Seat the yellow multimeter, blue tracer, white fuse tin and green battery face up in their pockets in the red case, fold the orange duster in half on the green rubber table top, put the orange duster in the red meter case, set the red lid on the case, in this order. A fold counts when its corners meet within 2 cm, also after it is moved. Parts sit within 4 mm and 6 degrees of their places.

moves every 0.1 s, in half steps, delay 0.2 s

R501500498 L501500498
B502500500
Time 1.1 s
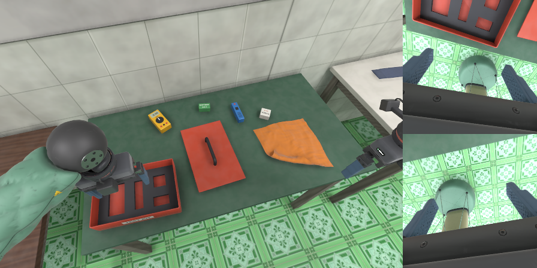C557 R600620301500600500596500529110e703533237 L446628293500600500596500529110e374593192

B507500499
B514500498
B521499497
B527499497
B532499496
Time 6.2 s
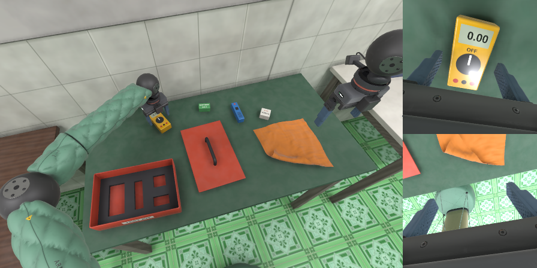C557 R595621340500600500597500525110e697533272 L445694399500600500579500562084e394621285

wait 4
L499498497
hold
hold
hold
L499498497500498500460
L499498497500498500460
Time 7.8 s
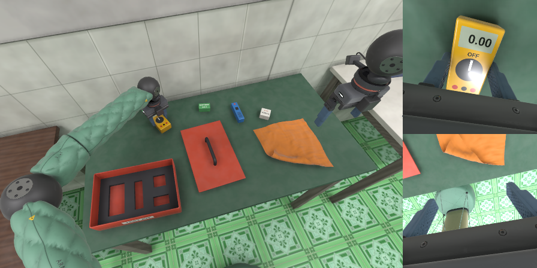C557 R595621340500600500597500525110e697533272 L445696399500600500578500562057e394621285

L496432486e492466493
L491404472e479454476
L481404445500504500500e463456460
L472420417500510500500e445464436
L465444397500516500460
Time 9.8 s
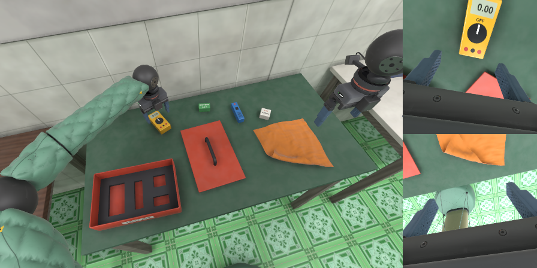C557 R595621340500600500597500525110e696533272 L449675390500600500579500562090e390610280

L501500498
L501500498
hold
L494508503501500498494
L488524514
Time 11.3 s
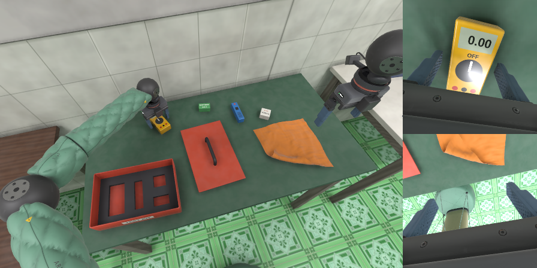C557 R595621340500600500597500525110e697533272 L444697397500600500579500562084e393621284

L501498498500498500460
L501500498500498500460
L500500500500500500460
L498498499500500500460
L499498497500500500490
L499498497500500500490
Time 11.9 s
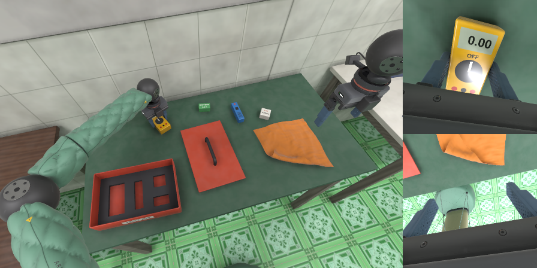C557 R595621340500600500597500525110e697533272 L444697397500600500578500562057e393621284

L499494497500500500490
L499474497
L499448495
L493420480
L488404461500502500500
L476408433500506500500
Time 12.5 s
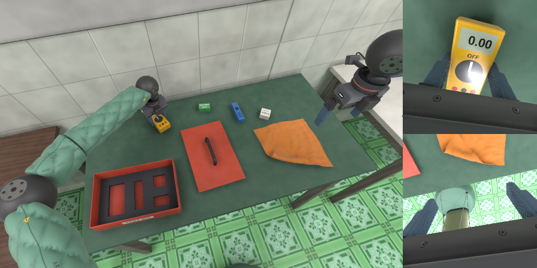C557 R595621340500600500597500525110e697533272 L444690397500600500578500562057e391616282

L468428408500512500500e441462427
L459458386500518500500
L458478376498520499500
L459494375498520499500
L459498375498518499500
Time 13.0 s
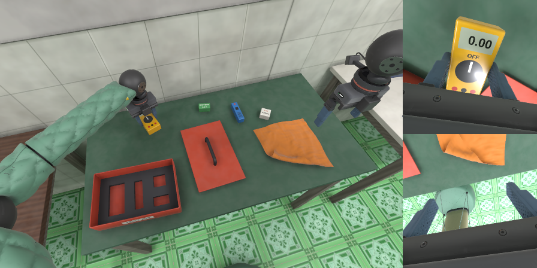C557 R595621340500600500597500525110e697534271 L437672376500600501584500554057e375609262

L457500371498520499500e442504388
L456500373498520499500e447502384
L457500374500520500500e454506383
L457502374499520502500e460510382
L459500375497518501500e465514380
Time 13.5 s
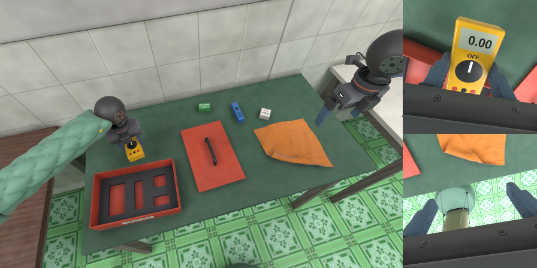C557 R595620340500600500597500525110e697533272 L426672344500600501592499539057e361610232

L458500376498518499500e472514377
L459510379498518499500e477514376
L466520395500518500500e486518393
L478542427e494516430
L487562458
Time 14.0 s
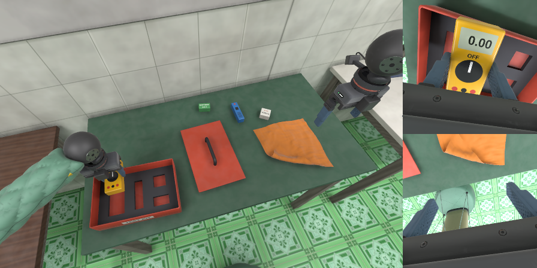C557 R595621340500600500597500525110e696533272 L415673313500600501597500523057e354613201

L496564484
L500548496
L501526498
hold
hold
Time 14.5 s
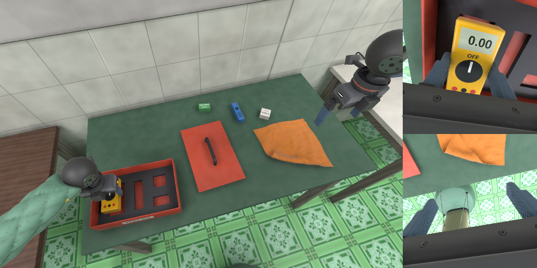C557 R595620340500600500597500525110e696533272 L412686305500600500598500520057e353617195

L501498498
hold
hold
L503498499
L504498500
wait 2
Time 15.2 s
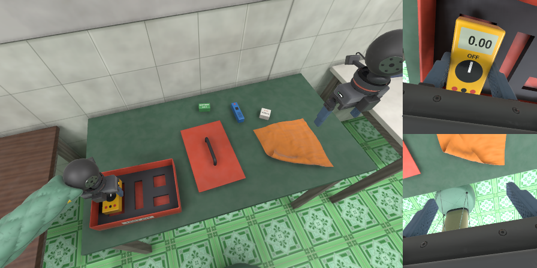C557 R595620340500600500597500525110e696533272 L413687306500600500598500520057e353617196

hold
L501512498
L501524498500502500500
L501530498
L501526498
L502526497
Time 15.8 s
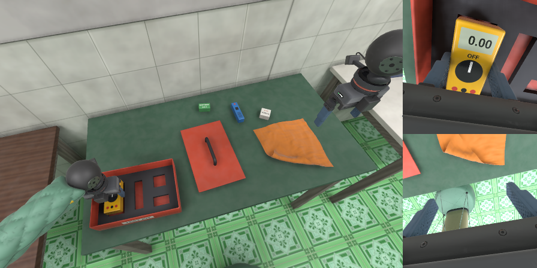C557 R595620340500600500597500525110e696533272 L413691306500600500598500520057e353618196

L501522498
L501514498
hold
hold
L501500498500500500512
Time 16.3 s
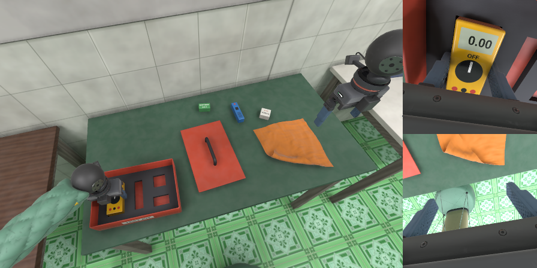C557 R595620340500600500597500525110e696533272 L413695306500600500598500520057e353619197

hold
hold
L501500498
R512508495 L501488498
R529520489 L501464498
R556536479 L493436496
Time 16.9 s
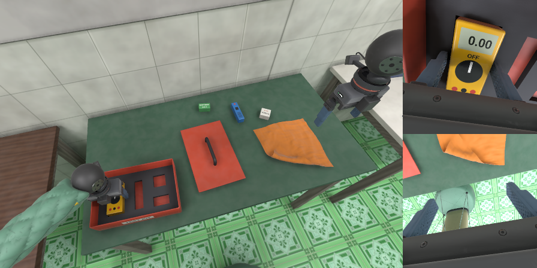C557 R596621340500600500597500525110e697534272 L413695306500600500598500520069e353619197

R579552472 L479410492
R596564466 L455400486e500476463
R602568464 L429408480
R599566465 L415428476
R585560468 L415452476
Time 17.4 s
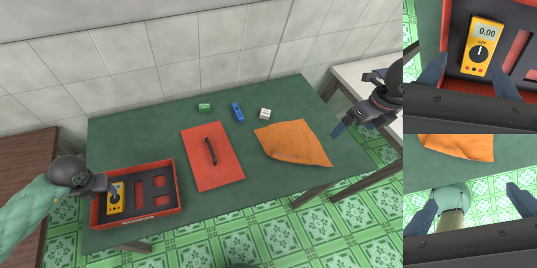C557 R615634333500600500597500525110e716552262 L404674303500600500598500519069e353615188

R573550473e544558447 L420468479
R570548476e529528443 L424474479
R568544475e522512439 L433476480
R568544475e514500439 L439476481
R572546475e506480434 L445478484
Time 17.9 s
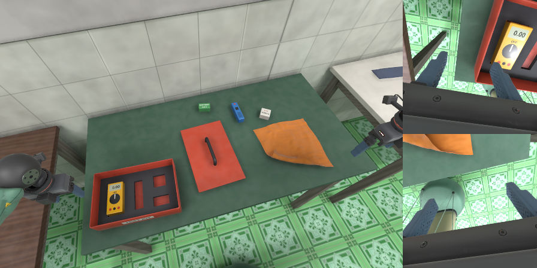C557 R635648326499600500597501525110e729569246 L383665298501600500598499520069e353615176

R589558470e496460424 L450482487
R598568467 L465486489
R605576466 L481490493
R577574482
R513560521
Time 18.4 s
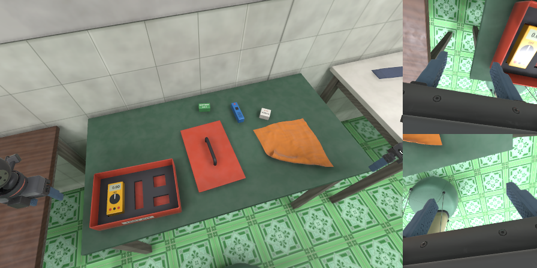C557 R657664319500600500597500525110e728561227 L373660295501600500598499520069e354616171

R453544554
R422524563
R420508555 L501500498
R430500545
R449500533
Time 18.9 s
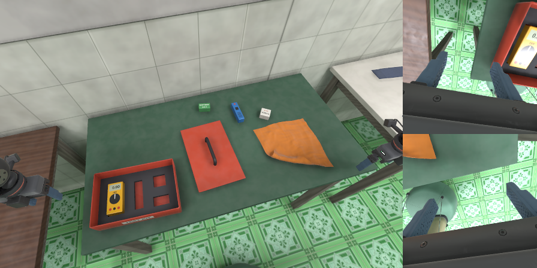C557 R648673330500600499597500525110e733580245 L373661296500600500598500519069e354616172

R463500525
R466500522
R466500522
R467502520e492668546
R464502523e480668551
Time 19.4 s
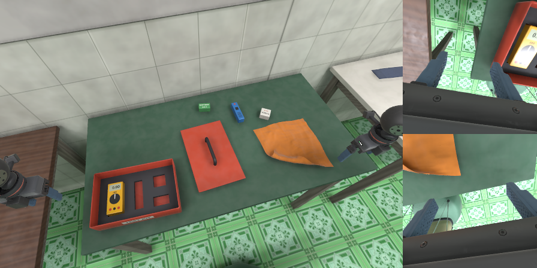C557 R637673337500600500597500525110e735611259 L373661295500600500598500520069e354616171

R456500528e463656564
R451502532
R448502534
R444502537
R429502547
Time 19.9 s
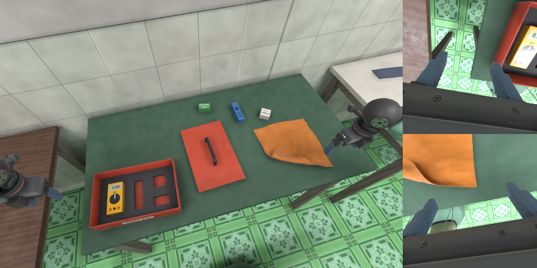C557 R626674345500600500597500525110e726647274 L373661295500600500598500519069e354616171

R416502558
R402502566
R395502569e389558604
R392502571e393530602
R391500573e397508598
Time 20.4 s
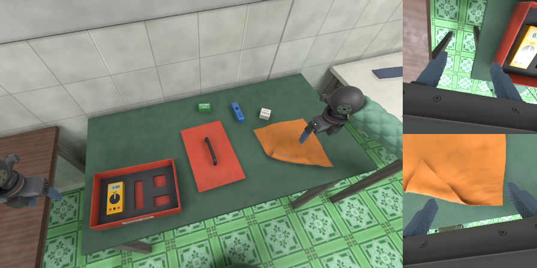C557 R604674360500600499597500525110e701669299 L373661295500600500598500519069e354616171

R393502572e402500589
R394502571e400498581
R393502572e399494575
R394502571e417462572
R396504572e433424572
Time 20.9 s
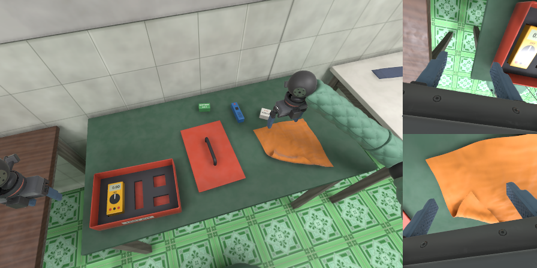C557 R576674379501600499597500525110e675670322 L372661295500600500598500520069e354616171

R398502573e437396572
R402502570e434396566
R410502564e428426553
R429502551e430464538
R448502537e442490524
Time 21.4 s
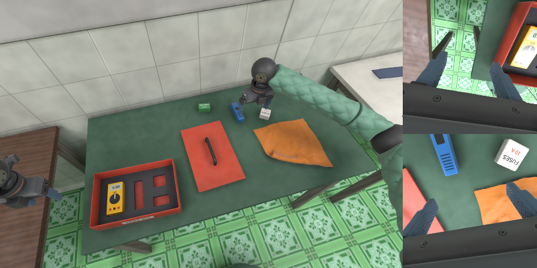C557 R549675397501600499597499525110e657648340 L372661295500600500598500520069e354616171

R476502521
R493502508
hold
hold
hold
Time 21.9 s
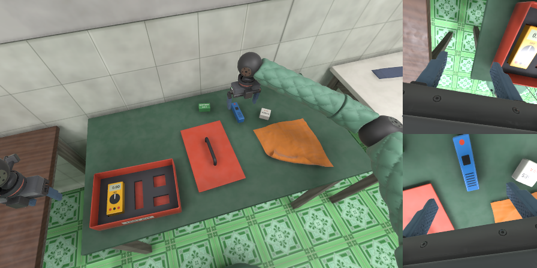C557 R542675403500600500597500525110e649646343 L373661295500600500598500519069e354616171

hold
R504500498
R506500497
hold
hold
hold
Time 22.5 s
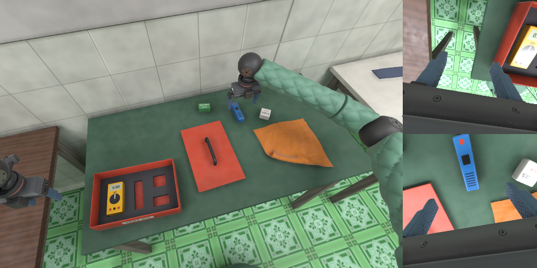C557 R542675403500600500597500525110e649647343 L372661295500600500598500520069e354616171

R499516509500500500460
R497536521502500501460
R495556532502500501460
R495562532500500500460
R496560523500500500471
R500558512
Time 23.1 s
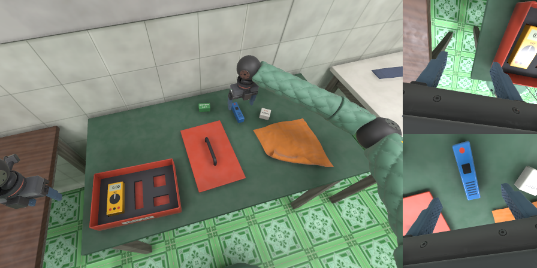C557 R541683408500600500597500525074e646650343 L372661295500600500598500520069e354616171

R502548504
R502538501
R501522498
hold
hold
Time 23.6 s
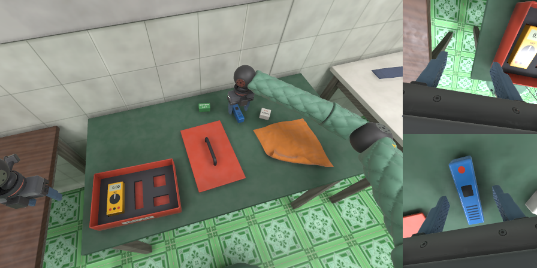C557 R541696410500600500597500525056e645656342 L372661295500600500598500520069e354616171

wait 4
R503500499500500500460
R503500499500500500460
R503500499500500500460
R501498498500500500460
R501498498500500500470
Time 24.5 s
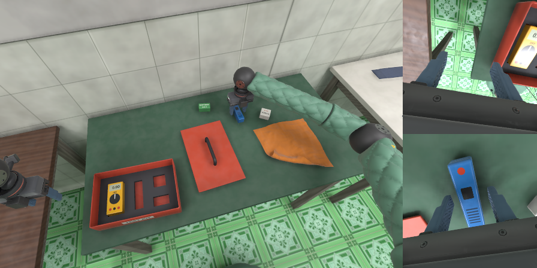C557 R541696410500600500597500525041e645655342 L372661295500600500598500520069e354616171

hold
R503496499
R501476498
R499452495e498474508
R489422487
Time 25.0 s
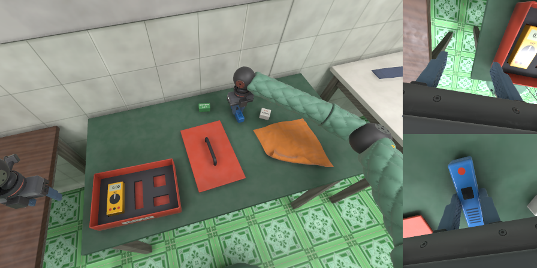C557 R541695410500600500597500525029e645655342 L372661295500600500598500520069e354616171

R477406475
R454408452
R434426434e467460518
R418454418e461456519
R415478416e453472517
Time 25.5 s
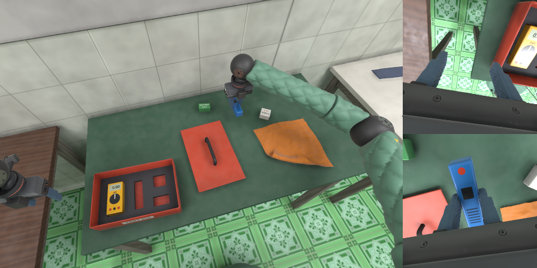C557 R531675401500600500597500525029e641646346 L372661295500600500598500520069e354616171

R407494409499502502500e445488515
R410498411e443478515
R411498409e436482514
R412498412500502500500e428494512
R409500410e421504510
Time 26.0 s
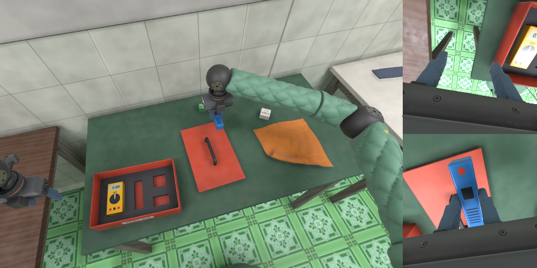C557 R508672379500600500597500524029e628639350 L372661295500600500598500519069e354615171

R409500410
R410500408
R411498409499502502500e413500503
R410498411e412466505
R410498411e411464502
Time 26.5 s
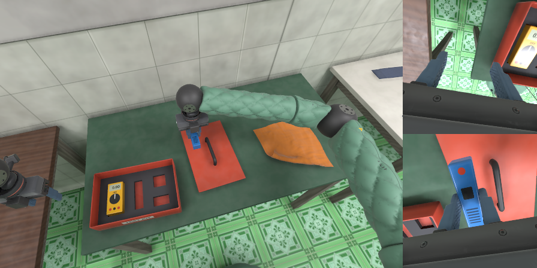C557 R484672356500600500597500523029e607640351 L372661295500600500598500520069e354616171

R410498411e404484495
R412500412500502500500e400502489
R410498411e398502485
R409498410e394500480
R409498410
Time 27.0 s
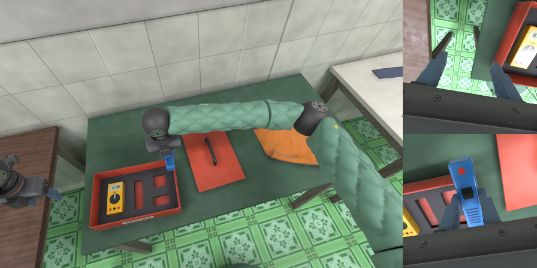C557 R460672334501600500598499521029e583635350 L372661295500600500598500520069e354615171

R409498410499502502500
R418508418
R429520427
R452542451
R476560474e472528484
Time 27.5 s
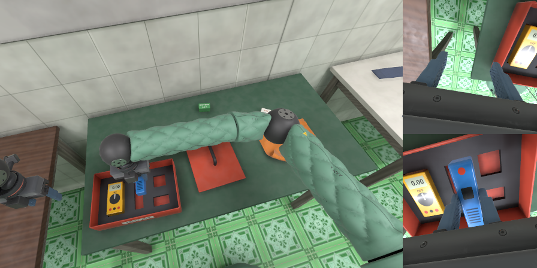C557 R437674313500600500598500520029e558636343 L372661295500600500598500519069e354616171

R493560492
R500546496
R503526499
hold
hold
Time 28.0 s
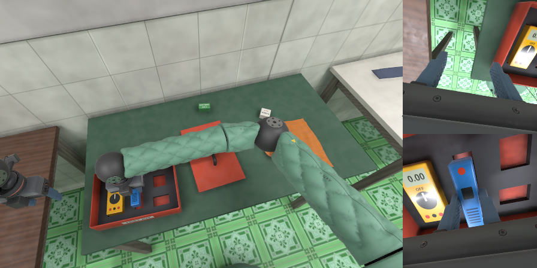C557 R433687309500600500598500520029e555643341 L372661295500600500598500520069e354615171

hold
hold
hold
R501496498
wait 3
R503512499
R502526501502502501500
